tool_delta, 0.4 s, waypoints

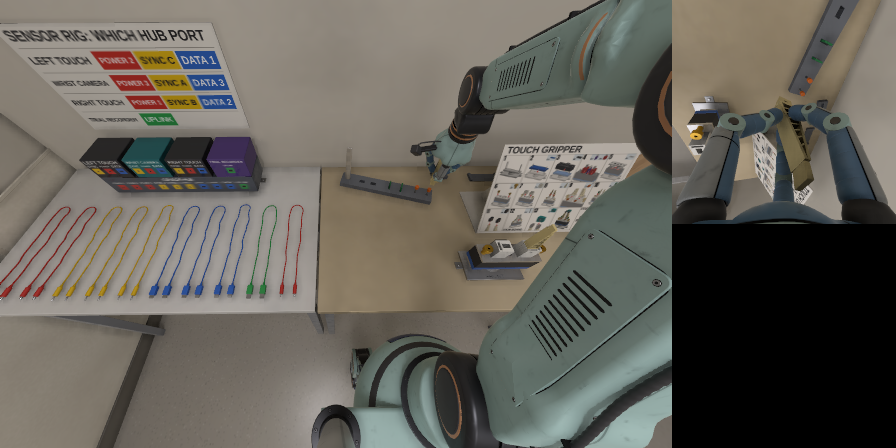R 281 455 453, 8 98 21, 38 -22 90, 13, tips 0 -10 144, 14 7 146, -16 8 146. Base. Head 0 58. Camera 705, 0 85 53, 100 0 0

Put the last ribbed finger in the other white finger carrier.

R392456489494498555487t500505497i481495490m518495491 B500500500 E502499
